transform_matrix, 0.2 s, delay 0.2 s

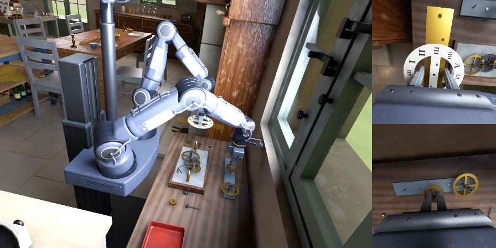R 550 29 79, 0 0 -100, 1 -100 0, 12. L 359 249 151, 0 0 -100, 0 -100 0, 48. Base. Camera 404 -833 750, -10 86 -50, 98 18 12
right matrix: 1.000 0.011 -0.002 0.550 0.011 -1.000 -0.001 0.029 -0.002 0.001 -1.000 0.079; gripper: 0.012
left matrix: 1.000 0.001 -0.005 0.359 0.001 -1.000 0.000 0.249 -0.005 0.000 -1.000 0.151; gripper: 0.048
base: 0.000 0.000 0.000

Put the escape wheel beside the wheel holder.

right matrix: 1.000 0.011 -0.002 0.550 0.011 -1.000 -0.001 0.030 -0.002 0.001 -1.000 0.075; gripper: 0.000
left matrix: 1.000 0.001 -0.005 0.359 0.001 -1.000 0.000 0.248 -0.005 0.000 -1.000 0.152; gripper: 0.038
